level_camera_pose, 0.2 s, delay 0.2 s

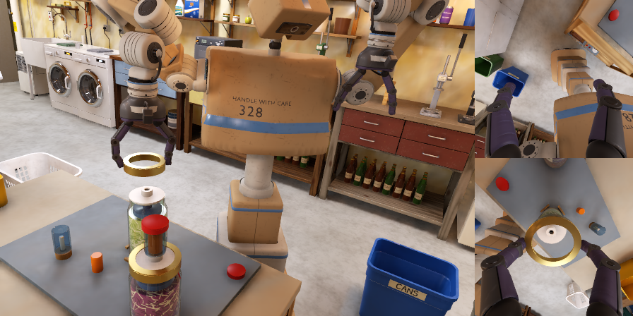R -180 317 691, 0 100 0, -95 0 -32, 84, tips 0 -52 146, 0 48 147. L 343 189 844, 0 100 0, -100 0 -7, 126, tips 0 75 146, 0 -74 147. Base. Camera 1429, 4 39 92, 100 -9 0
R455579423500600500405500468084t500500500i500500500 L586547461500600500400500493126t500500500i500500500 B500500500

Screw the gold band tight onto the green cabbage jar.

R456593425499600500416500446069t500518499i500474497
